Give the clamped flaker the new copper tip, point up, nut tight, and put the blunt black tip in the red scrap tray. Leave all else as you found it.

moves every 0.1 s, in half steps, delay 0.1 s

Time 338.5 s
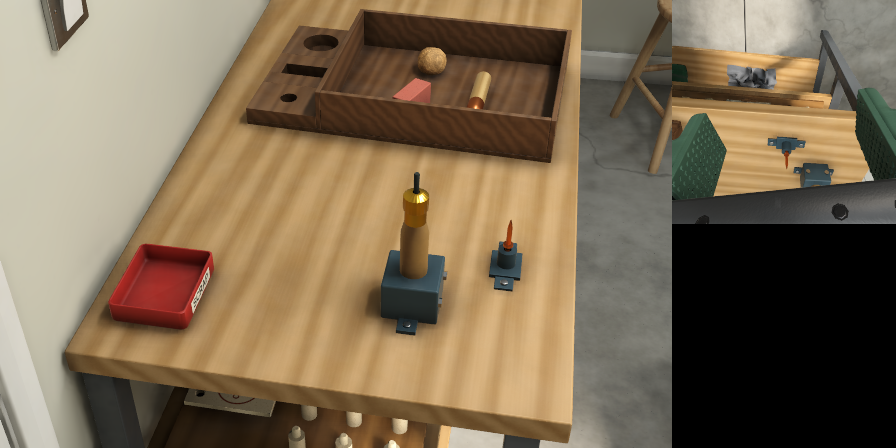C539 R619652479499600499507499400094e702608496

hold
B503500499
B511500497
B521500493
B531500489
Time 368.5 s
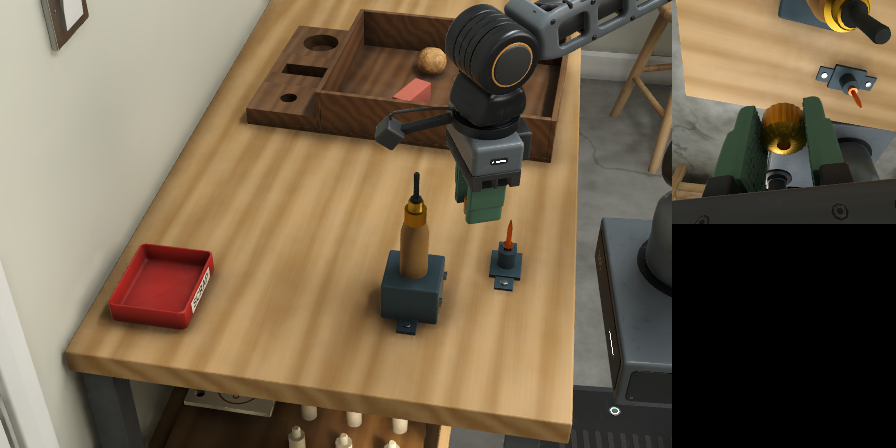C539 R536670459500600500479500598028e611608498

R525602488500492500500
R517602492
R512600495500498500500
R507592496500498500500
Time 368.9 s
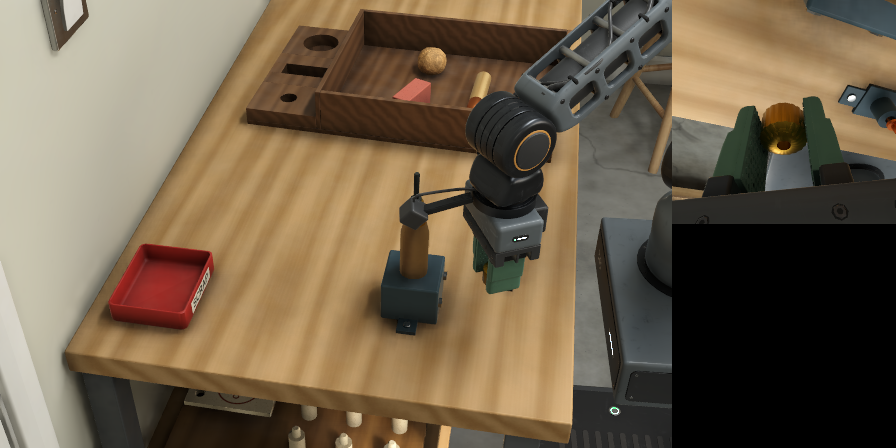C539 R541693457500600500474500596028e608609496

R503560500
R501530501
R500516500
R500516500500500500511
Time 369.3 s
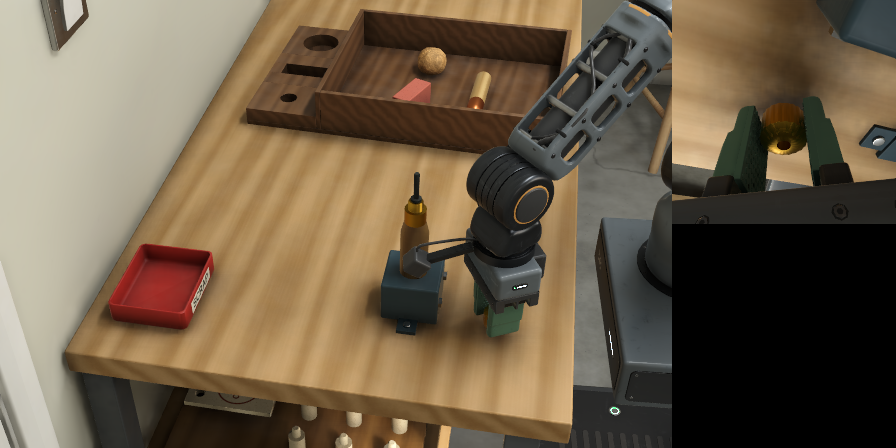C539 R542707456500600500473500596028e603610492

R500510500
hold
hold
hold
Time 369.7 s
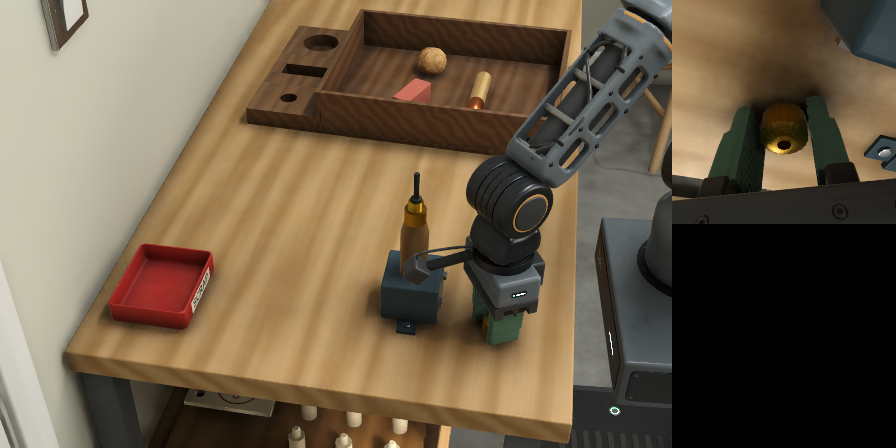C539 R542710456500600500473500596037e602611492

hold
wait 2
R500474500
R500446500500500500489
R499424501
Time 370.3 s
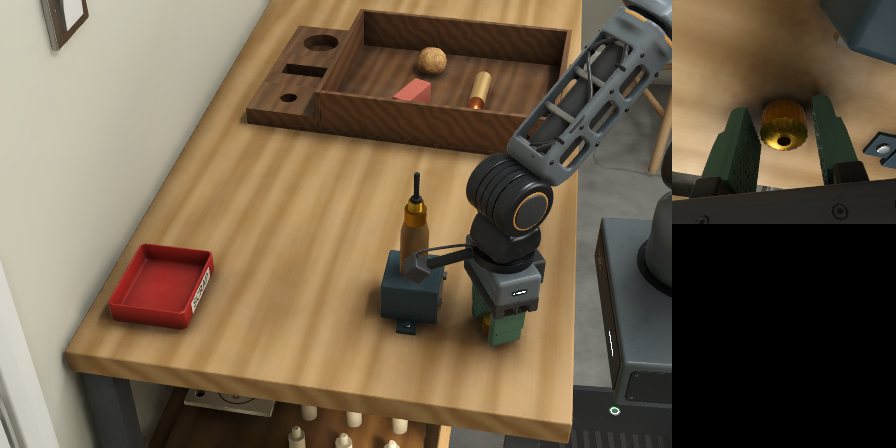C539 R542708456500600500473500596039e603610492

R494410503
R490402504500502500500
R486402508500506500500
R478402512500508500500
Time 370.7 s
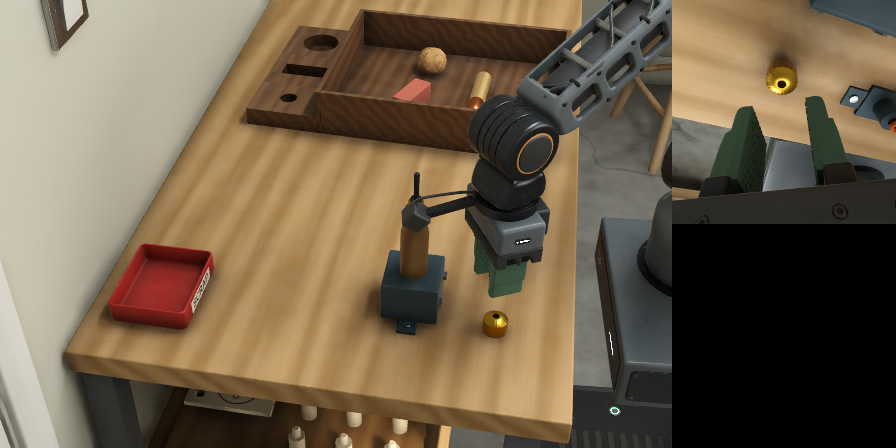C539 R541688457500600500473500596029e610608497

R471404516501508499500
R461410520501510499500
R451416526500514500500
R438432536500516500500
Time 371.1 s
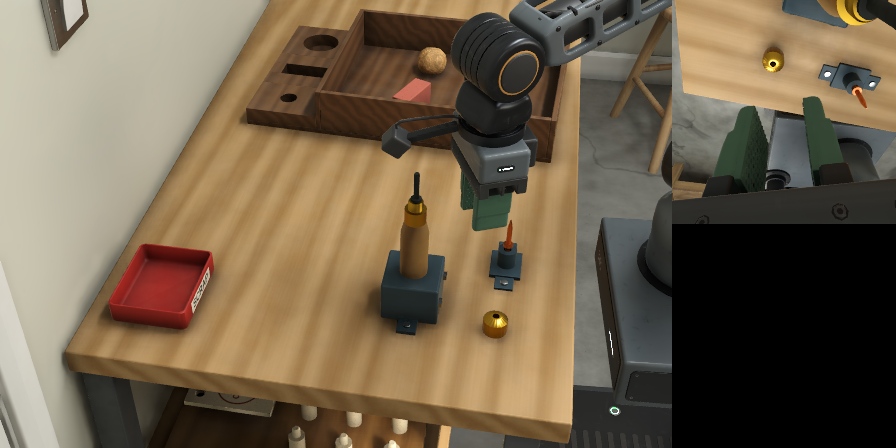C539 R535667460500600500480500598028e611608498

R429452538500518500500
R438492533500516500500
R455528525500510500489
R475542515
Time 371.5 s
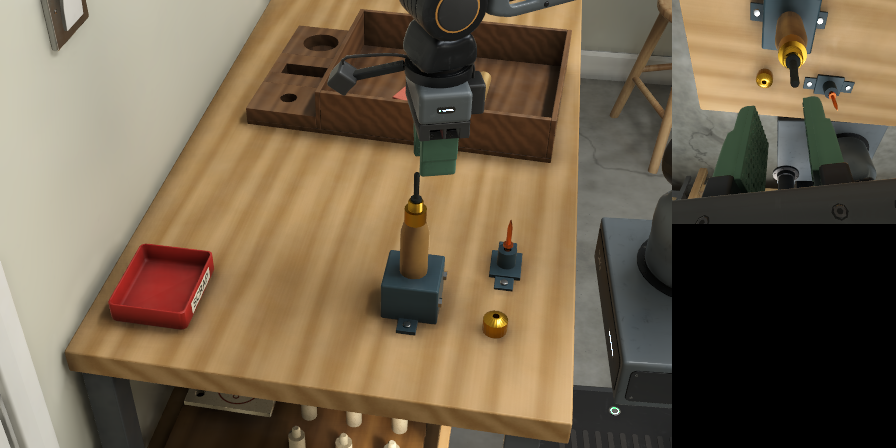C539 R521656467500600500492500600028e601610496

R491542505500502500500
R500540500
R501538499
R501524499
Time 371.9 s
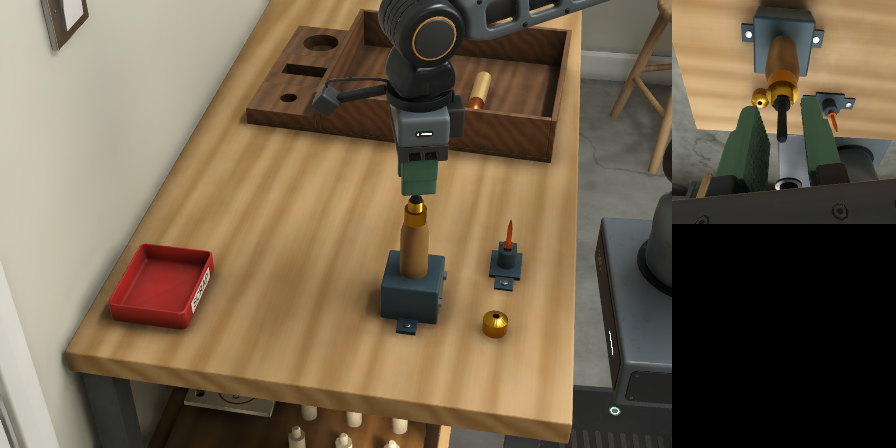C539 R518666469500600500494500600021e599611496

hold
hold
R500498500500500500482
hold
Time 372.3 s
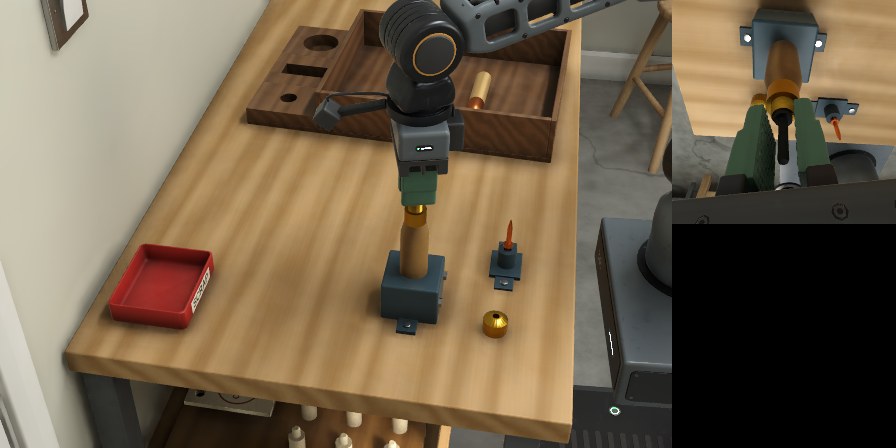C539 R518669469500600500494500600017e599611496

hold
hold
hold
hold
R499480501
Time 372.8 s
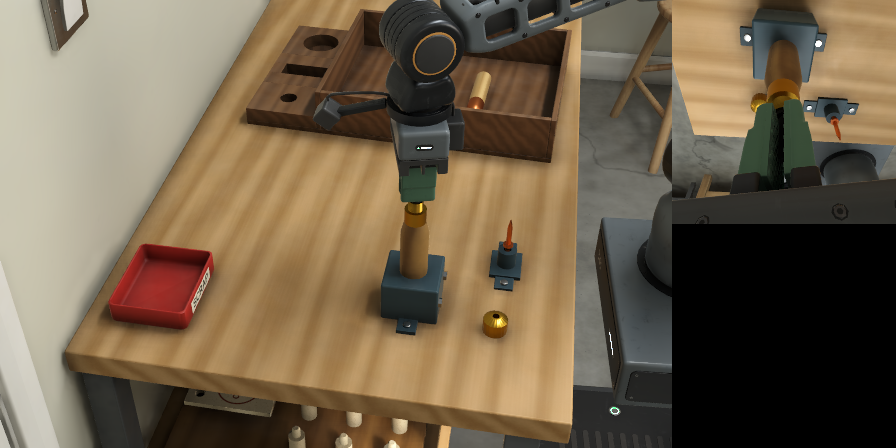C539 R518669469500600500494500600005e599611496

R499458501
R500450500
R493454501501500501500
R462472503500504508500
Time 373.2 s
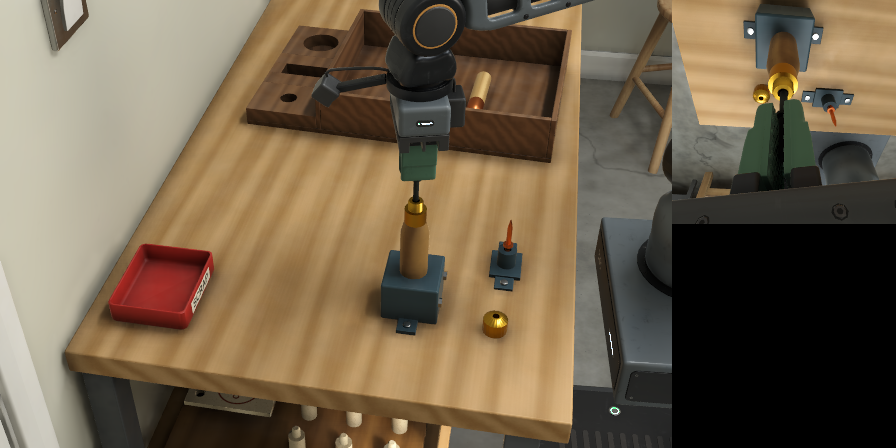C539 R518660469500600500494500600005e599611496

R429492505495506515500
R406510507494508520500
R398522510493508522500
R392530510493508525500
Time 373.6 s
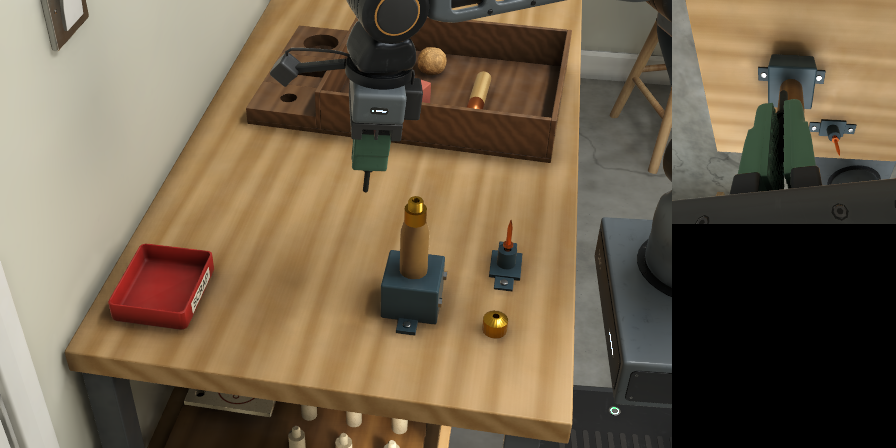C539 R502659470488599497499503600005e591614494

R393532508495508527500
R395534510495508527500
R395536510496506525500
R398538510496504525500
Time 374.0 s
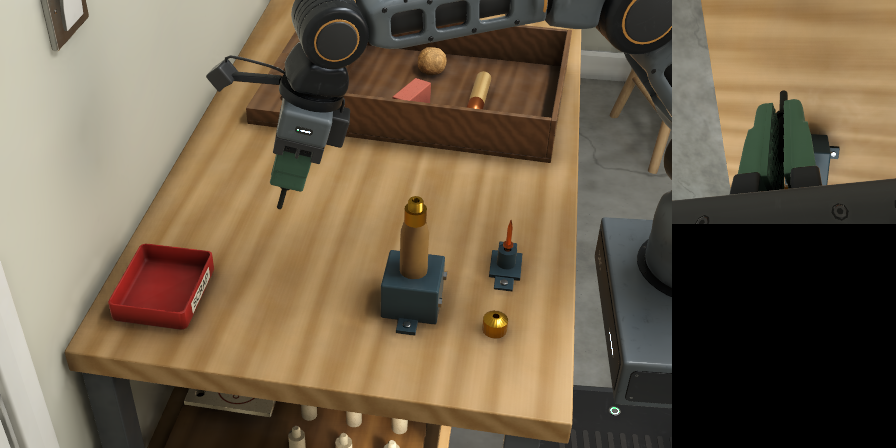C539 R478666472470595493504508600005e578621493

R399542508496504525500
R400544510493506525500
R402548509495506527500
R405554509496504525500
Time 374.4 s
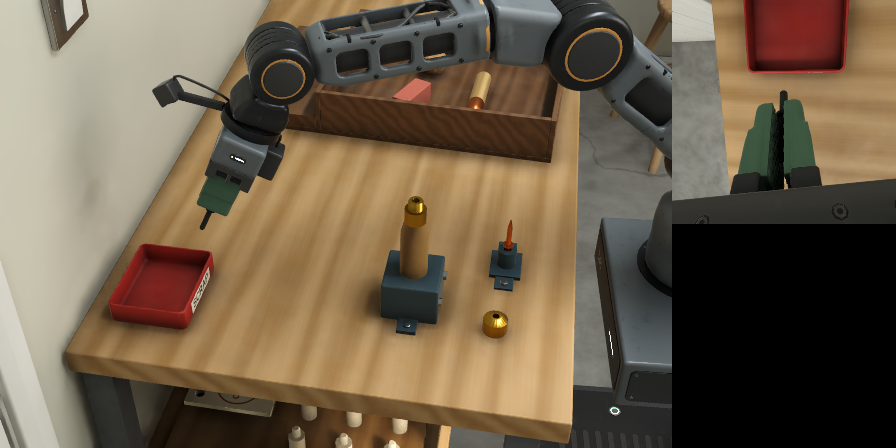C539 R456675474453588491506513599005e565632493

R412560508496502525500
R433564507496502522500
R457558504498502518500
R479536501500502511500
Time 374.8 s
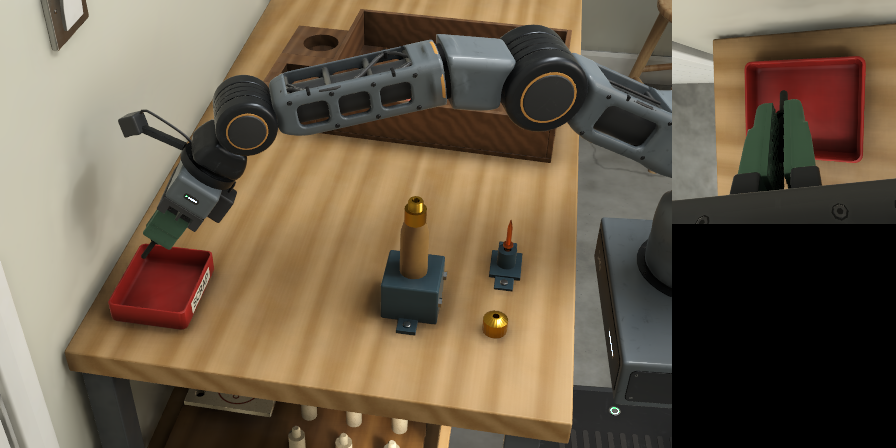C539 R440688475439579490505516599005e554645493

hold
R500500500
hold
R500504500
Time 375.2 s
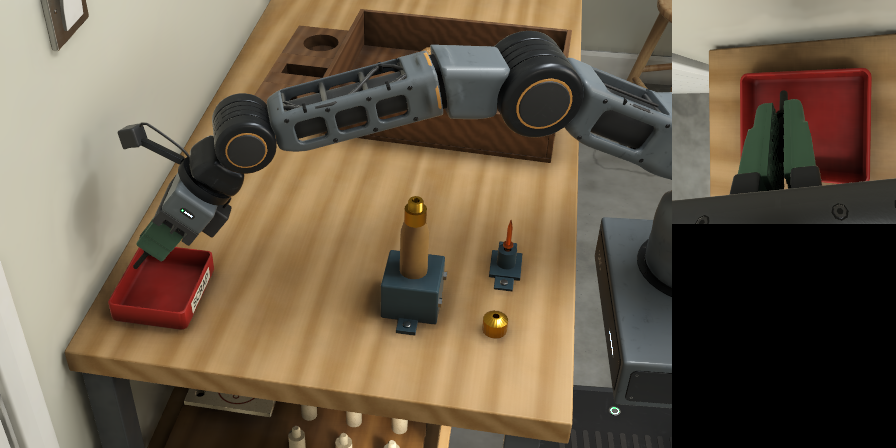C539 R438691475437577491506516598005e553647493

R501520499
R501536499499498501500
R500540497
R500534500500500500500
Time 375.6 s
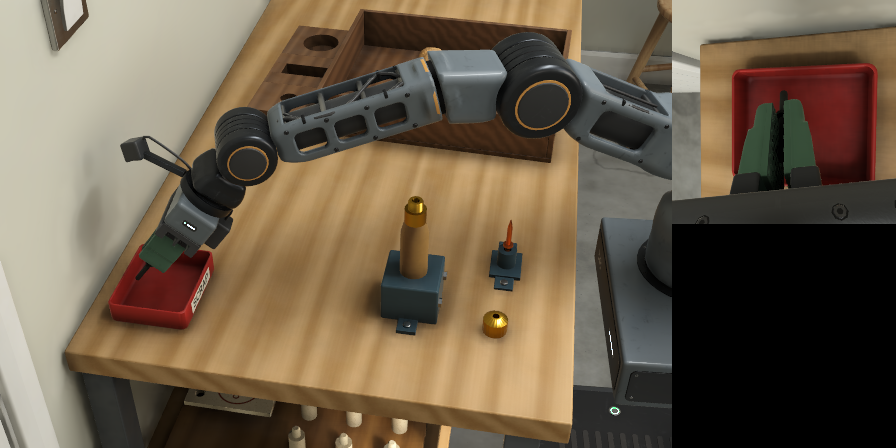C539 R438696475436577490505517598005e553647493

R500526500
R500516500500500500523
R501508499
hold
